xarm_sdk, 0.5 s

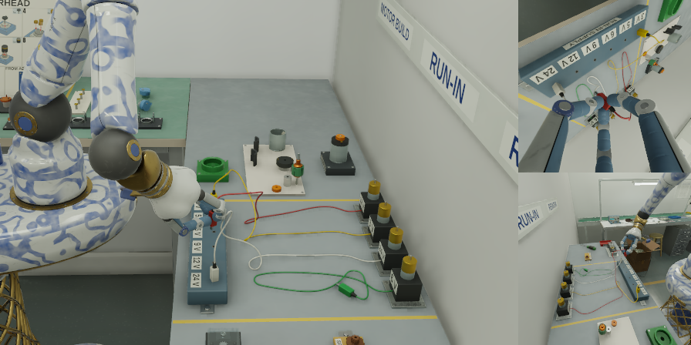R 318 -269 140, 63 31 -71, 65 28 70, 8, tips 0 -10 144, 12 6 145, -12 5 145. Base. Camera 87 -1161 734, 30 82 -48, 95 -32 4
arm.set_servo_cartesian([318.2, -269.4, 139.7, 135.4, -1.4, 114.9])
arm.set_gripper_position(50)
arm.move_thumb(0.0, -10.0, 144.2)
arm.move_index(12.4, 5.6, 145.1)
arm.move_middle(-11.8, 5.2, 145.3)
base.move(0.0, 0.0, 0.0)

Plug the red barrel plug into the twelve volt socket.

arm.set_servo_cartesian([317.8, -270.7, 82.3, 129.3, -0.1, 115.9])
arm.set_gripper_position(0)
arm.move_thumb(0.0, -7.6, 143.7)
arm.move_index(3.4, 1.9, 141.0)
arm.move_middle(-2.8, 1.2, 141.3)
base.move(-0.1, 0.0, 0.0)
